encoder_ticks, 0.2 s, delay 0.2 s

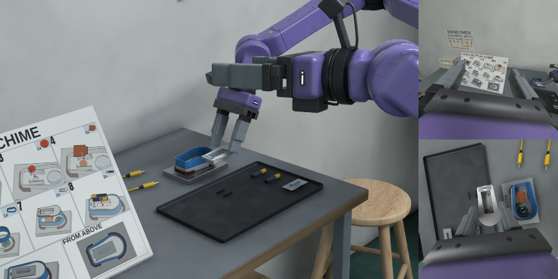R joints 116 54 47 97 105 48 -39, 578 -231 90, 28 39 -88, 80 -59 0, 48. L joints 133 111 77 137 77 40 -9, 472 325 426, 92 -39 -8, -40 -90 -17, 94. Torso joints 715. Base. Camera 375 1195 684, 15 -91 -37, -99 -15 -4
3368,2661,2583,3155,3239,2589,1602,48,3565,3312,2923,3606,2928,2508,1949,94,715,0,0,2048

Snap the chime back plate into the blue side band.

3270,2614,2648,2920,3342,2677,1374,42,3565,3313,2923,3606,2929,2508,1948,94,715,0,0,2048
